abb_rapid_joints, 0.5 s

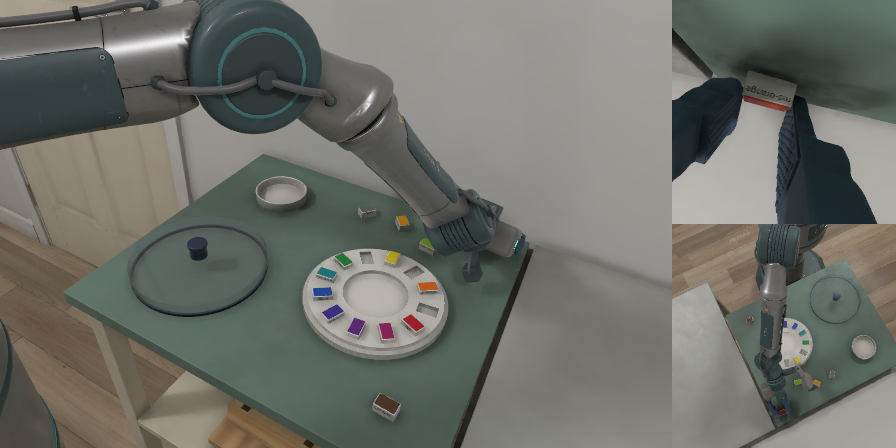R joints 57 79 59 -64 -25 46, 582 -682 805, 72 -41 -55, 50 87 1, 29. Torso joints 236. Base. Camera -150 -476 1336, 79 9 -60, 14 -99 4
MoveAbsJ [57.3,79.4,58.8,-64.1,-25.3,46.2], vmax, fine, tool0;
g_MoveTo 28.5;
Set_torso [236.1];
Set_base [0.0,0.0,0.0];

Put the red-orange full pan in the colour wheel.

MoveAbsJ [58.9,72.9,68.1,-64.3,-28.9,42.9], vmax, fine, tool0;
g_MoveTo 22.7;
Set_base [0.1,-0.1,0.0];
